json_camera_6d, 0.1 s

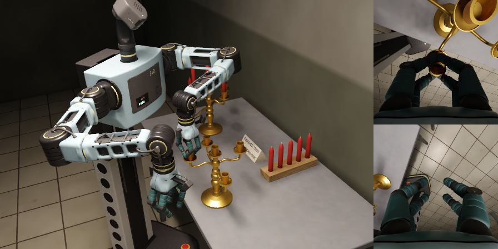R -50 232 1093, 7 86 50, -62 43 -65, 28, tips 19 -22 131, 19 22 131, -19 22 131, -19 -23 131. L 9 108 1471, 7 86 50, 65 34 -68, 0, tips 19 8 129, 19 -4 129, -19 -2 128, -19 5 130. Base. Camera 1828, -7 -87 -50
{"right": {"position": [-0.050, 0.232, 1.093], "rotation": [0.778, 0.264, -0.570, -0.624, 0.429, -0.653], "gripper": 0.028, "thumb": [0.019, -0.022, 0.131], "index": [0.019, 0.022, 0.131], "middle": [-0.019, 0.022, 0.131], "ring": [-0.019, -0.023, 0.131]}, "left": {"position": [0.009, 0.108, 1.471], "rotation": [0.755, -0.374, 0.538, 0.651, 0.340, -0.678], "gripper": 0.000, "thumb": [0.019, 0.008, 0.129], "index": [0.019, -0.004, 0.129], "middle": [-0.019, -0.002, 0.128], "ring": [-0.019, 0.005, 0.130]}, "base": [0.000, 0.000, 0.000]}

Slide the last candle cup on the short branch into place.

{"right": {"position": [-0.050, 0.232, 1.094], "rotation": [0.778, 0.264, -0.570, -0.624, 0.427, -0.654], "gripper": 0.028, "thumb": [0.019, -0.022, 0.131], "index": [0.019, 0.023, 0.131], "middle": [-0.019, 0.022, 0.131], "ring": [-0.019, -0.023, 0.131]}, "left": {"position": [0.010, 0.105, 1.475], "rotation": [0.778, -0.363, 0.513, 0.625, 0.354, -0.696], "gripper": 0.000, "thumb": [0.018, -0.003, 0.124], "index": [0.019, 0.015, 0.118], "middle": [-0.019, 0.014, 0.119], "ring": [-0.019, -0.015, 0.118]}, "base": [0.000, 0.000, 0.000]}
